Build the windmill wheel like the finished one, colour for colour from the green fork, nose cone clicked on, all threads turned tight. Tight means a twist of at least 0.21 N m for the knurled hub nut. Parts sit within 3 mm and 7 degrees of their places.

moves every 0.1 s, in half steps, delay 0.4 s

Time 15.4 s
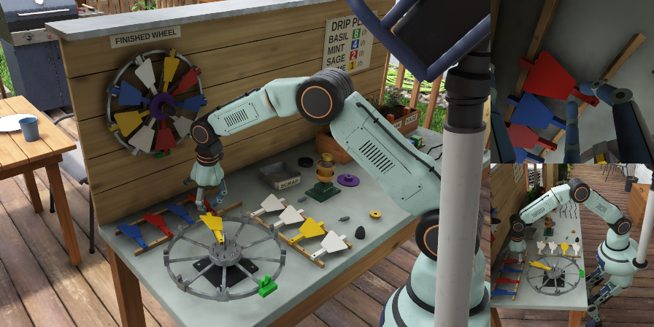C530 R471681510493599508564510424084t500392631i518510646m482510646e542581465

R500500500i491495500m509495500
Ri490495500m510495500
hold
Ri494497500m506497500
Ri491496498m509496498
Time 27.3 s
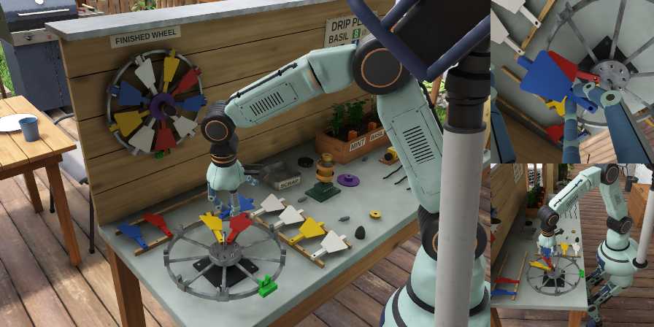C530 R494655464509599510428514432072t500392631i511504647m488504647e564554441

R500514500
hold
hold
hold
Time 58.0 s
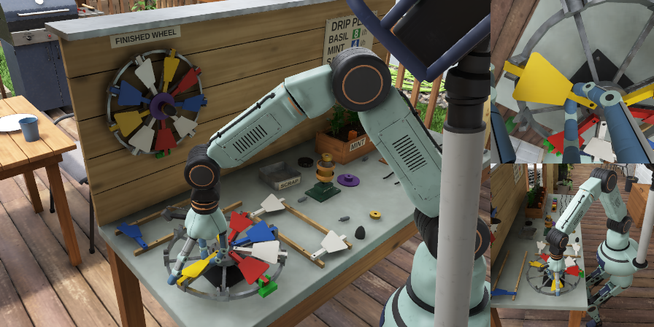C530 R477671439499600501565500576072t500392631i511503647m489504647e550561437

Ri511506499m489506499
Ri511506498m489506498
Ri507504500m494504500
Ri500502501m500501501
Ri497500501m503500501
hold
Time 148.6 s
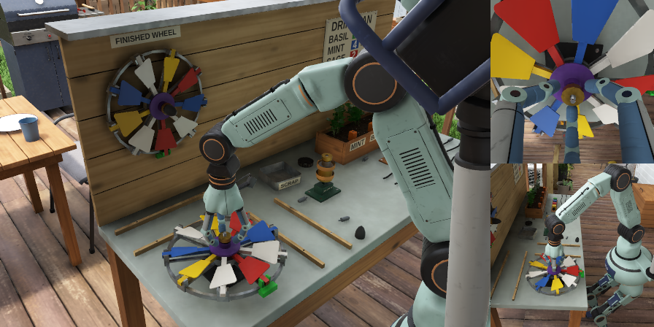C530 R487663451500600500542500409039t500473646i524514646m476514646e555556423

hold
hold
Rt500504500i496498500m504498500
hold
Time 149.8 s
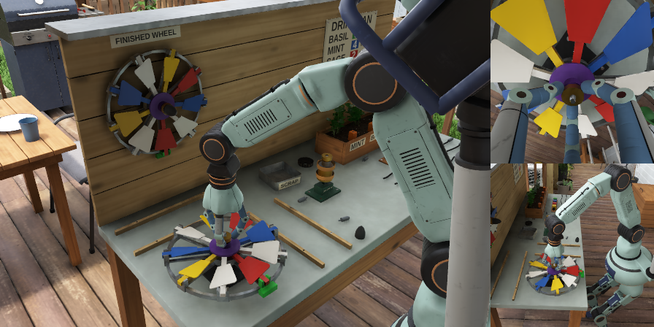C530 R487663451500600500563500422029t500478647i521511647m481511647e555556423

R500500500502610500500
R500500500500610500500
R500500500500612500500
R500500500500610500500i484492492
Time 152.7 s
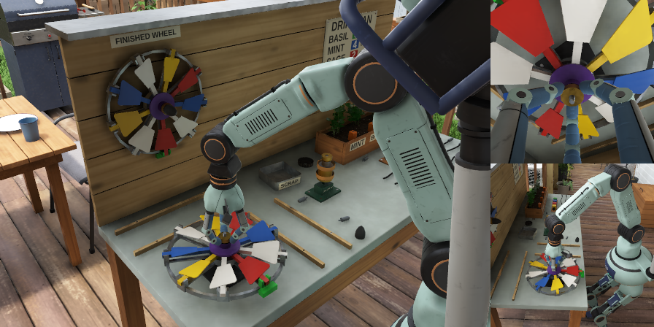C530 R487664451500600499409500542025t500479646i518509646m483510645e555556423

R499500502500514500500
R499500502500514502500
R498498500500510502500
Rm520480485
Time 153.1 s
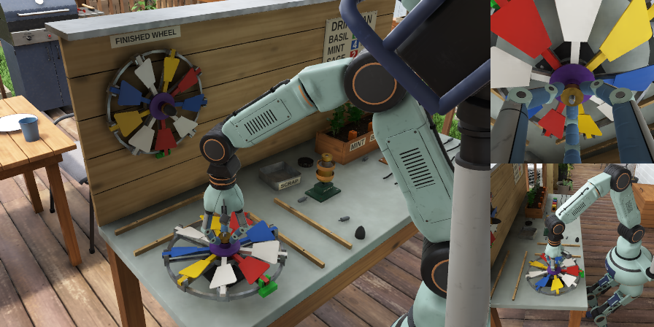C530 R487664451500600500411500546025t500479646i518509646m483510645e555556423

hold
hold
Rt500511496i486495494m511490494
Rt500499500i499500500m501500500
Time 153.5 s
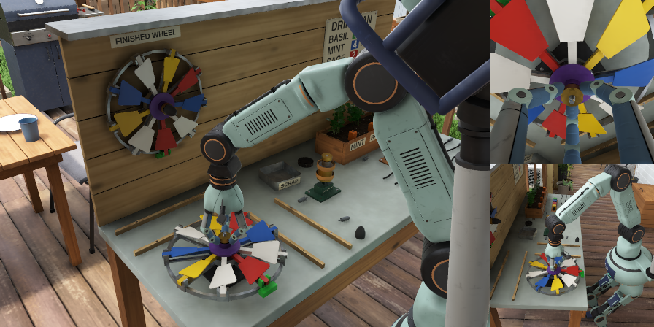C530 R487664451500600500414500551025t500479646i519509646m483510646e555556423

Rt500498500i502501500m498501500
R498500500t500497500i503503500m496502500
Rt500495500i505505500m494503500
Rt500494499m494503500
Rt500496499
Rt500499500
R500496500
R500490500m500500501
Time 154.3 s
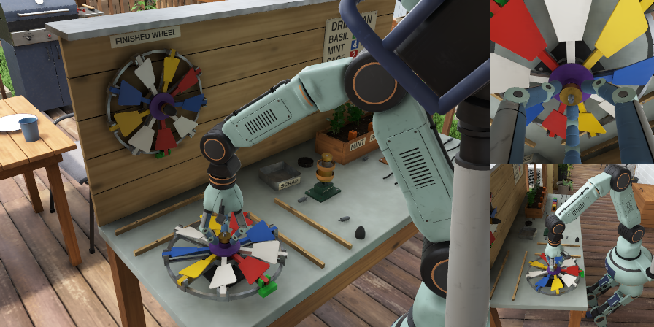C530 R486664452499600500414500551036t500473647i523512646m478513646e555556423

R502472501
R509444504500504500500
R530422511500512500500
R561410520500524498500
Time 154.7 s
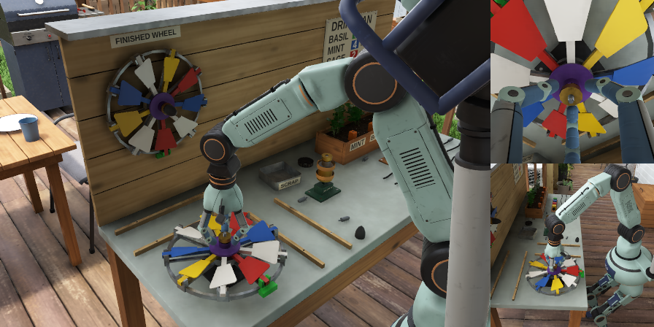C530 R486663452500600500414500551042t500471646i525514646m475515646e556556423

R592418529500536498500
R614440538500544500500
R626468543500550500500
R628490545500552498500
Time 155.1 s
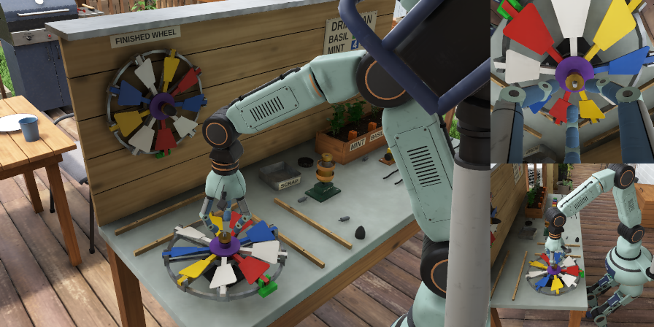C530 R493648454500600500419500559041t500471646i525514646m475515647e566551420

R628514545499552496500
R630538544501552498500
R633564546501552498500
R632584544501552498500
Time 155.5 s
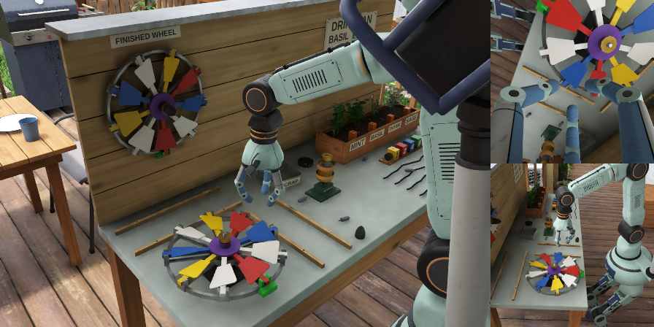C530 R516639461498600500441499581041t500471646i525514646m475515647e583545412

R630598544500552498500
R630602544500552498500
R624596542501550498500
R610584537501544498500
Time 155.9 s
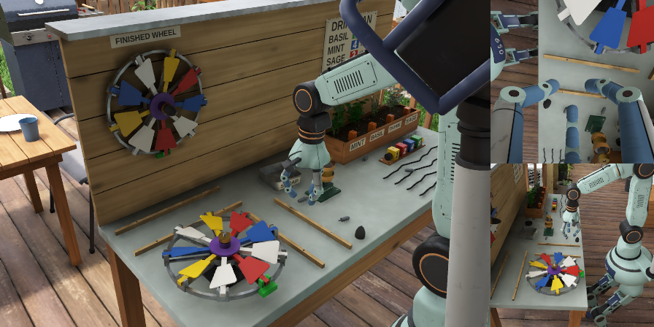C530 R544649471499600500476500597041t500471646i525514646m475515647e586544408

R583564527501532498500
R549538515501518496500
R522518507501508498500
hold
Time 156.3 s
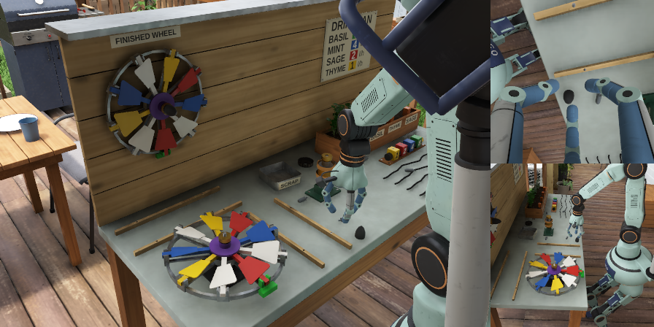C530 R570669480498600499513501599041t500471646i525514646m475515647e582546421

R502502500
hold
hold
R498504500
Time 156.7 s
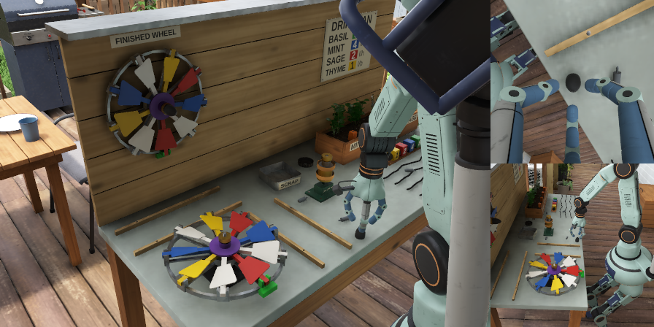C530 R580676483499600500525501597041t500471646i525514646m475515647e582548427

R499508502
R499518502
R499526502
R498532500
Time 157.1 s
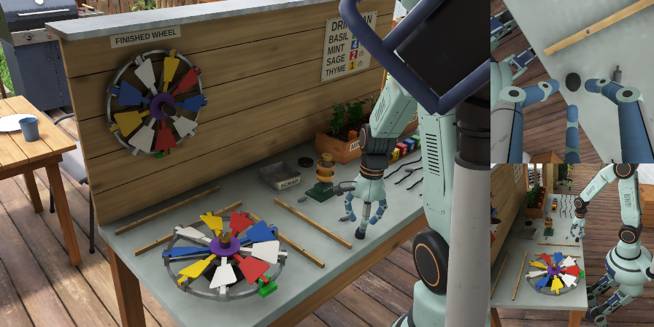C530 R580677483499600500525500597041t500471646i525514646m475515647e582548427

R500530500
R500520500
R500512500
hold
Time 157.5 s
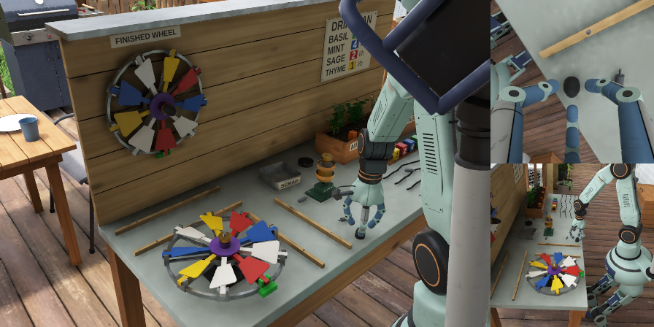C530 R579682483500600500525500597041t500471646i525514646m475515647e581549432

hold
hold
Rt500504500i496498500m505497499
hold
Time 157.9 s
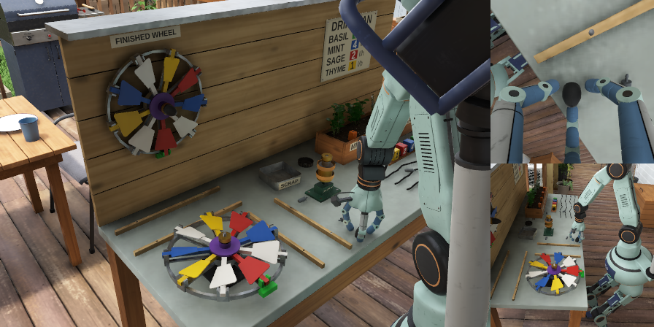C530 R579685483499600500525500597041t500471646i525514646m475515647e581551434

Rt500504500i496498500m505497500
Rt500504500i496498500m504498500
Rt500504500i496498500m504498500
Rt500504500i496498500m504497500
Rt500504500i496498500m504497500
Rt500499500i496498500m500499500
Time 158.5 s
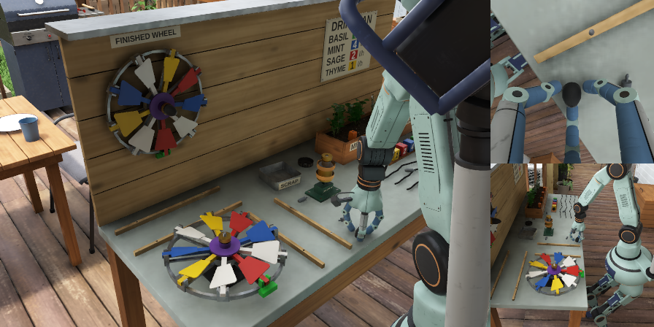C530 R579685483499600500525500597032t500476646i521512646m480512647e581551434

Rt500507497i491495495m509494495
Rt500522488i474485482m527485481
Rt500528484i468482475m534482474
Ri470482477
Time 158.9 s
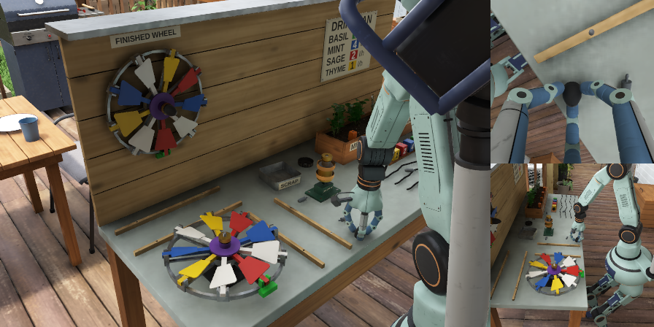C530 R579685483499600500525500597024t500479647i518510647m483510647e581551434

Rm532482476
hold
hold
R500494500
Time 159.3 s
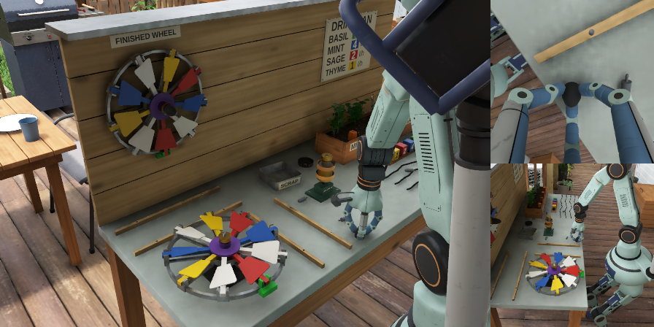C530 R579685483499600500525500597020t500481645i515509645m485509646e581551434

R498482500
R493458498500498500500
R484432494500494500500
R457410486500484500500
R426398475500472500500t500527484i468481475m533481474
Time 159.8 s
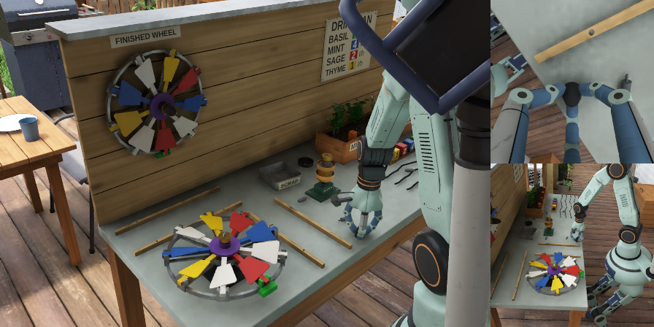C530 R579684483499600500525500597020t500481645i515509645m485509646e581550433

R397396466500462498500t500530481i465479470m536479469
R379398460500456500500t500533477i462477464m539478463
R372416457498452500500t500534476i461476462m541477461
R370438456496450501500
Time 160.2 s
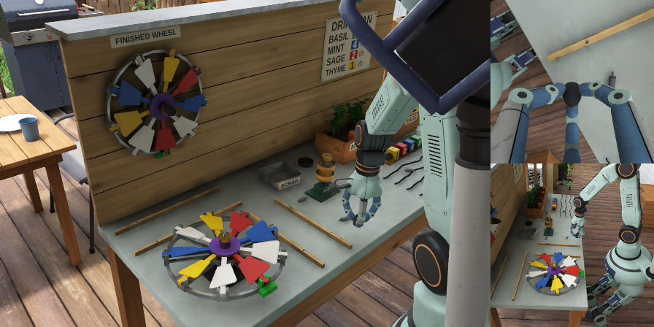C530 R570665480500600501513499599020t500481645i515509645m485509646e583545416

R368468456496452501500m540477461
R368488456499452502500
R370498456499452502500
R367502454499450502500
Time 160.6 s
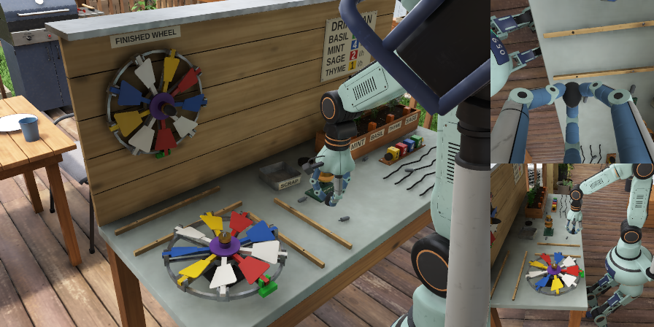C530 R547648472501600501483499599020t500482645i516509645m485509645e587544408

R370508456499450502500
R370514456499452502500
R383530461499458502500
R401544467499464502500
